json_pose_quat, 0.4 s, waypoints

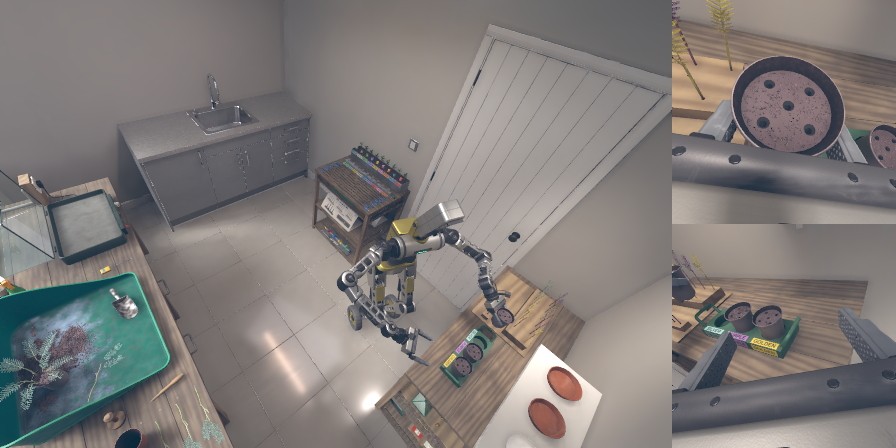R 568 -209 187, 61 75 -26, 77 -64 0, 110. L 542 309 141, 83 23 -51, 27 -96 -1, 74. Base. Camera 805 -892 1475, -62 30 -73, 33 94 11
{"right": {"position": [0.568, -0.209, 0.187], "rotation": [0.261, -0.718, -0.338, -0.550], "gripper": 0.110}, "left": {"position": [0.542, 0.309, 0.141], "rotation": [0.069, -0.860, -0.116, -0.492], "gripper": 0.074}, "base": [0.000, 0.000, 0.000]}

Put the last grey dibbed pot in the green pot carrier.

{"right": {"rotation": [0.261, -0.717, -0.339, -0.550]}, "left": {"position": [0.581, 0.228, 0.126], "rotation": [0.062, -0.860, -0.110, -0.495], "gripper": 0.070}}
